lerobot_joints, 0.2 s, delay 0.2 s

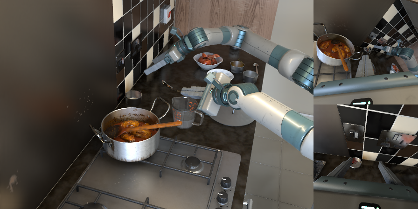R joints 122 94 -107 117 -131 84 66, 534 -705 168, 55 -54 -64, -70 -71 0, 103. L joints 106 7 -93 91 -85 23 57, 594 -311 267, 16 -90 -41, -63 -41 66, 1. Torso joints 655. Camera 1140 540 881, -38 -74 -55, -90 44 2
{"right_j1.pos": 122.1, "right_j2.pos": 93.6, "right_j3.pos": -106.9, "right_j4.pos": 117.1, "right_j5.pos": -130.9, "right_j6.pos": 83.6, "right_j7.pos": 65.6, "right_grip.pos": 81, "left_j1.pos": 106.1, "left_j2.pos": 6.5, "left_j3.pos": -92.8, "left_j4.pos": 91.4, "left_j5.pos": -84.5, "left_j6.pos": 23.1, "left_j7.pos": 57.5, "left_grip.pos": 0, "t1.pos": 655.1}

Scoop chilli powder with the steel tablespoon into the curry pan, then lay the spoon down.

{"right_j1.pos": 122.0, "right_j2.pos": 93.6, "right_j3.pos": -106.9, "right_j4.pos": 117.2, "right_j5.pos": -131.0, "right_j6.pos": 83.6, "right_j7.pos": 65.7, "right_grip.pos": 81, "left_j1.pos": 113.9, "left_j2.pos": 0.8, "left_j3.pos": -97.6, "left_j4.pos": 98.5, "left_j5.pos": -87.2, "left_j6.pos": 16.1, "left_j7.pos": 102.6, "left_grip.pos": 0, "t1.pos": 655.9}
